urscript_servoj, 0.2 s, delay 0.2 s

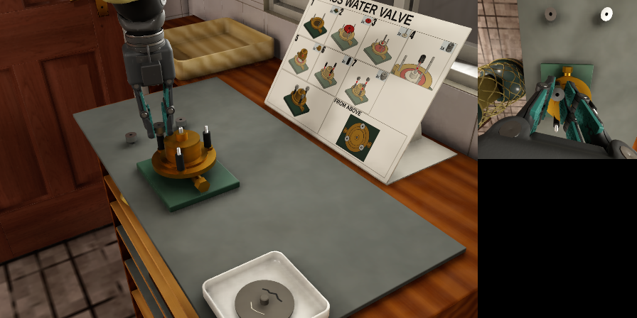R joints 155 -3 28 100 -10 -57 157, 679 45 999, 0 0 -100, 82 -57 0, 20. Torso joints 455. Camera 197 -589 1405, 63 57 -53, 65 -76 -5
servoj([2.7077, -0.0532, 0.4846, 1.7380, -0.1824, -0.9962, 2.7396])
rq_move(210)
set_torso([0.455])

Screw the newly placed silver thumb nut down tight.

servoj([2.7020, -0.0445, 0.4977, 1.7381, -0.1999, -0.9982, 2.7067])
rq_move(175)
